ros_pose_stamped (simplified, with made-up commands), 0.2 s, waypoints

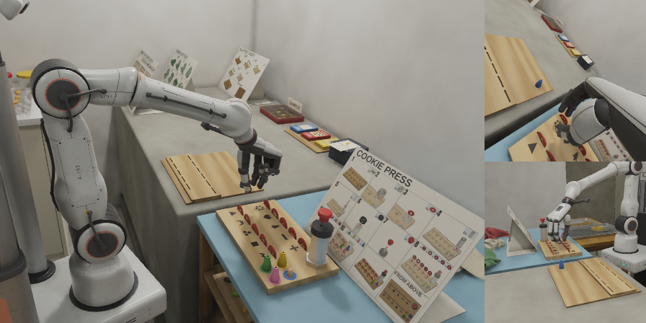R 542 -27 929, 0 -2 -100, 98 21 -1, 27, tips 21 42 176, 34 90 178, 9 91 178, -14 57 93, -31 55 84. Base. Camera -196 -792 1520, 60 67 -44, 76 -65 6
pose: {position: {x: 0.5422, y: -0.0273, z: 0.9288}, orientation: {x: 0.628, y: 0.778, z: -0.008, w: 0.006}}
gripper: {position: 0.0269}
thumb: {thumb_x: 0.0206, thumb_y: 0.0422, thumb_z: 0.1762}
index: {index_x: 0.0340, index_y: 0.0901, index_z: 0.1775}
middle: {middle_x: 0.0092, middle_y: 0.0909, middle_z: 0.1781}
ring: {ring_x: -0.0138, ring_y: 0.0571, ring_z: 0.0934}
little: {little_x: -0.0307, little_y: 0.0554, little_z: 0.0843}
base: {forward: 0.0000, left: 0.0000, turn_left: 0.000}

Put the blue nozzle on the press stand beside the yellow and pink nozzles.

pose: {position: {x: 0.5699, y: 0.0171, z: 0.9282}, orientation: {x: 0.586, y: 0.810, z: 0.001, w: 0.006}}
gripper: {position: 0.0266}
thumb: {thumb_x: 0.0207, thumb_y: 0.0421, thumb_z: 0.1762}
middle: {middle_x: 0.0093, middle_y: 0.0909, middle_z: 0.1780}
ring: {ring_x: -0.0139, ring_y: 0.0573, ring_z: 0.0928}
little: {little_x: -0.0297, little_y: 0.0557, little_z: 0.0839}
base: {forward: 0.0001, left: 0.0000, turn_left: 0.000}
